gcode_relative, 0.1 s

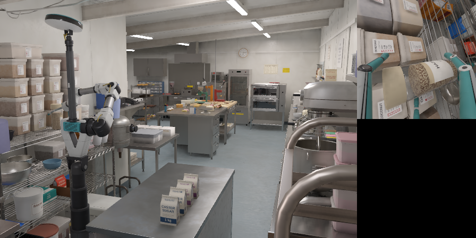R 356 431 778, 38 81 -45, -62 -14 -77, 174, tips 0 -93 199, 82 47 200, -81 46 200. Base. Camera -2010 -1524 1199, 93 33 -16, 34 -94 0

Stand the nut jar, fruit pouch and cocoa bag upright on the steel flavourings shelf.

G91 G1 X2.2 Y5.8 Z-3.8 A0.0 B0.0 C0.0 S174.3
